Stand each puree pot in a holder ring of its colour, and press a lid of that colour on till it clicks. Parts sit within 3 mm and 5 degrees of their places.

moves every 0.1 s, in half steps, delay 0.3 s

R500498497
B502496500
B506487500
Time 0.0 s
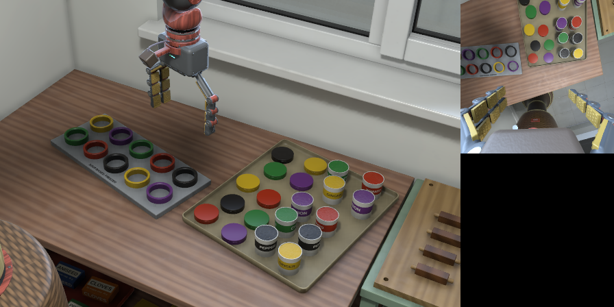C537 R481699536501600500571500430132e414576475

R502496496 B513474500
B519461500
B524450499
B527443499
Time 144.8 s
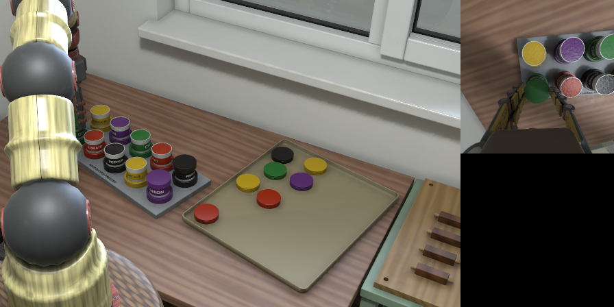C537 R403759624499600501571501429057e419637533

R501530489
R501536489
R501538489
hold
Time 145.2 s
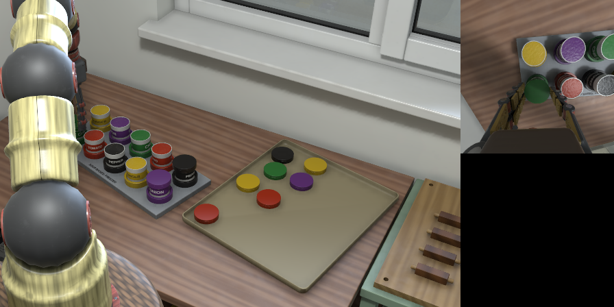C537 R403760624499600501571501429057e419638534

hold
R502544486
R502550486
hold
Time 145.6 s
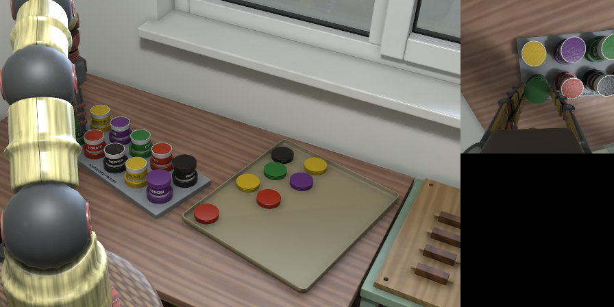C537 R403760624499600501571502429057e419639534

R502550483
hold
hold
R502556483
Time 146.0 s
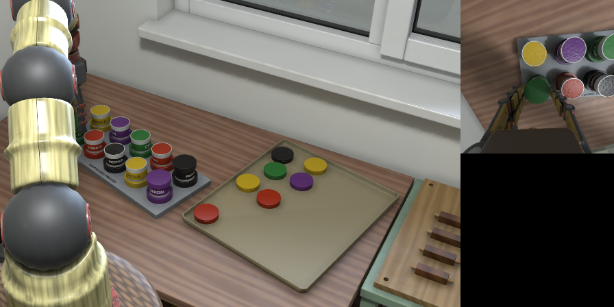C537 R403760624499600502571502429057e419640534

R503560482
hold
R502552483494500499490
hold
R501552482496500498504
hold
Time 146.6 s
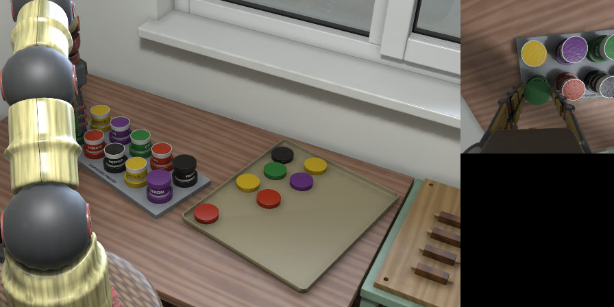C537 R403761624499600502570503429057e419640534

hold
hold
hold
hold
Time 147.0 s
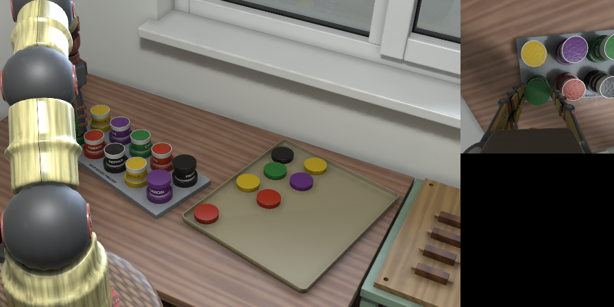C537 R403762624499600503570503429057e419640534

R502524486
R501502492
R501498492
R501496492
hold
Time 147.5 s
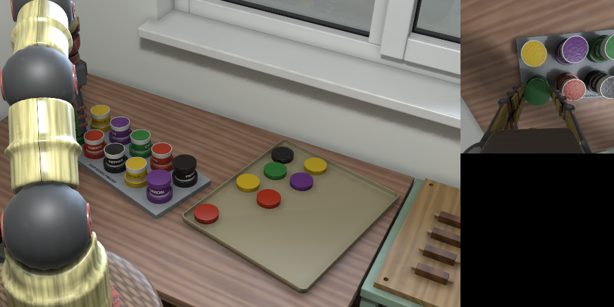C537 R403762624499600502571502429057e419640534

hold
R500498490498500501511
hold
hold
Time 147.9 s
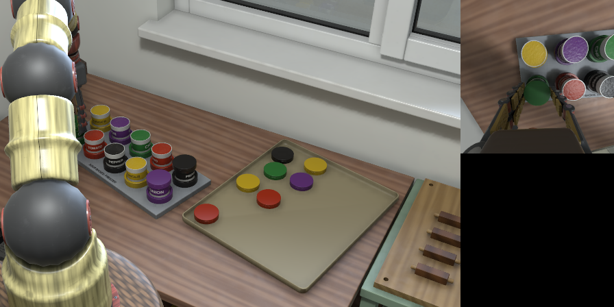C537 R403762624499600501570501429057e419639534

hold
hold
R501496494
hold
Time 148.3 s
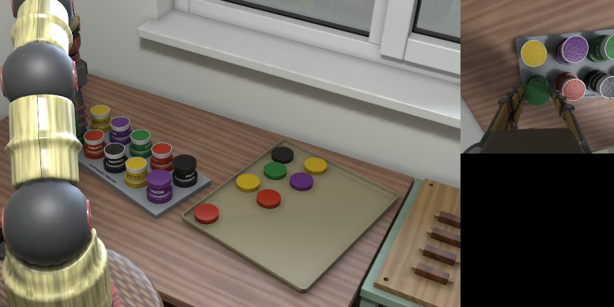C537 R403762624499600501570502429058e419638533

hold
R502486499
R500468497
R513448497
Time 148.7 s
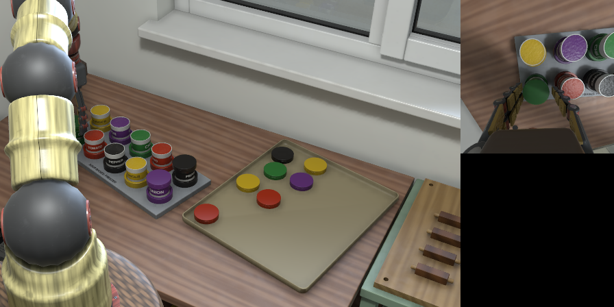C537 R403762623499600500570501429068e419638534

R535436492500498500500
R568442489
R596460485500498500500
R611482482499496498500
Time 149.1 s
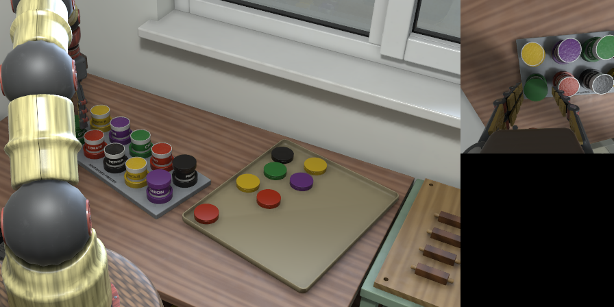C537 R404756624499600501571501429068e420635532

R616494481
R616500481499496498500
R616502481500496500500
R616506481500496500500
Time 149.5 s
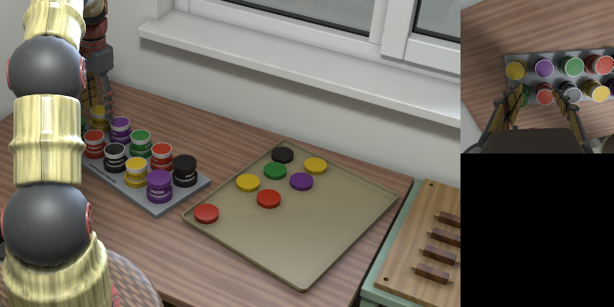C537 R423749621499600500572501431068e429627529

R616506481500496500500
R616506481
R616508481500496497500
R616508481500496497500
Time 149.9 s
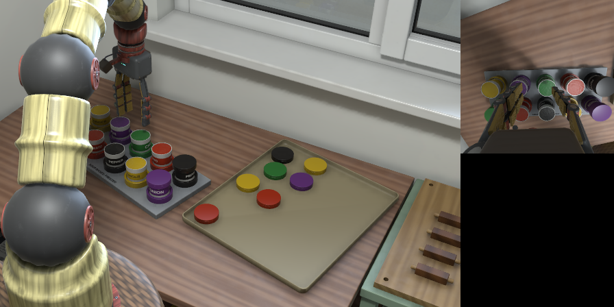C537 R447751618498600500574501433068e441625528

R616508481
R617506483500496500500
R617506483
R616508481502496499500
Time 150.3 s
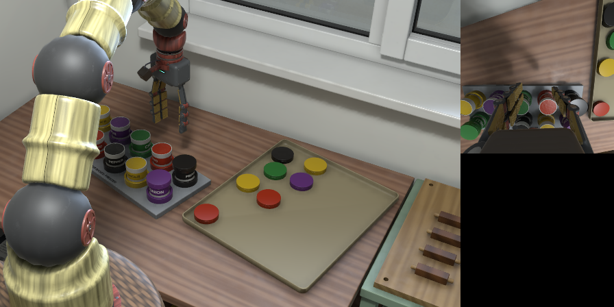C537 R470753614499600500576501435068e453626527

R616508481500496497500
R614508483500496497500
R614506483502496499500
R616508481500496500500
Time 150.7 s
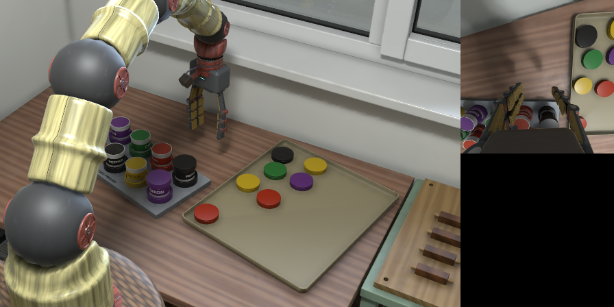C537 R493755611499600500577501437068e465629526

R617506483500496500500
R616510481500496497500
R614510483500496497500
R613512481
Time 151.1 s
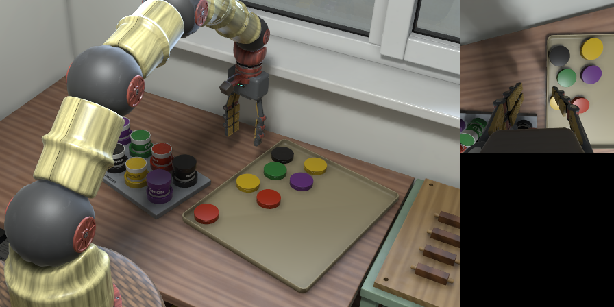C537 R517757607499600500579501439068e477634524

R614514483502496499500
R609520482
R596524485502496499500
R571528486
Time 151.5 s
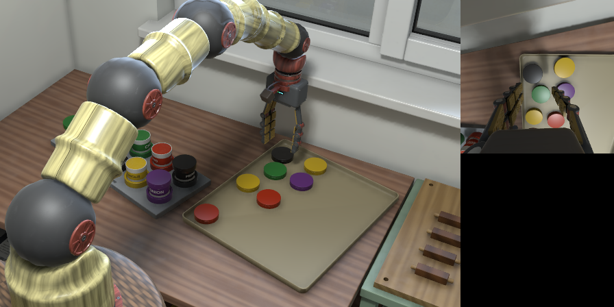C537 R537760605499600499580500441068e490643523

R547528491
R525524493
R509516495
R500506497
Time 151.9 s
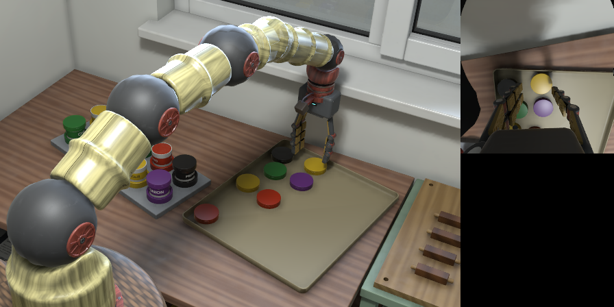C537 R558766602499600500582501443068e500656522

hold
hold
hold
hold
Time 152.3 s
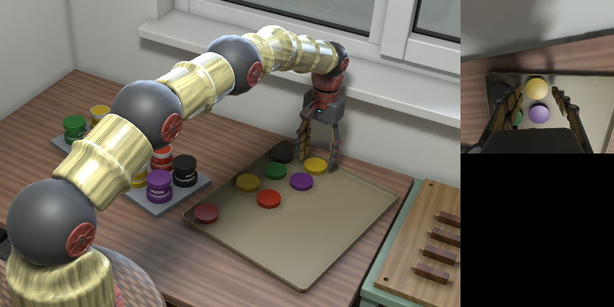C537 R560769601500600500582500443068e502661522

hold
R496498495
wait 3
R499502496
R499508496
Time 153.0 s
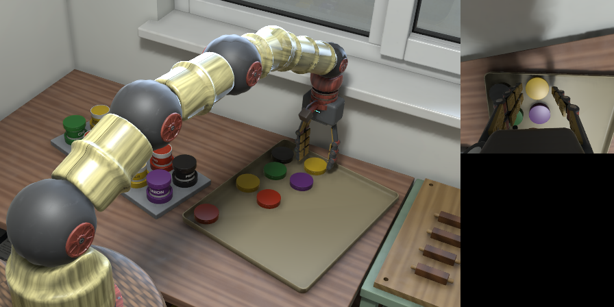C537 R560770601500600500582500443068e502661522

R499514496
R500514497
R500510497
R499506496
hold
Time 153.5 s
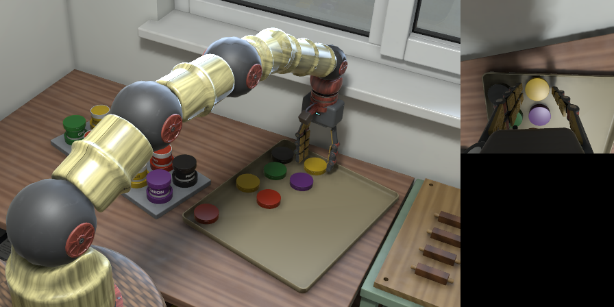C537 R560772601500600500582500443068e502662522

hold
hold
hold
R497496497500500500480
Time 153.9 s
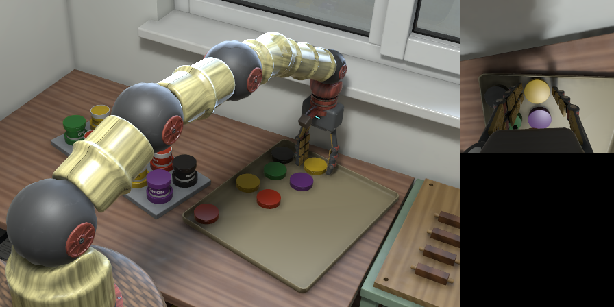C537 R560774601500600500582500443068e502664522

hold
hold
R499496496
hold
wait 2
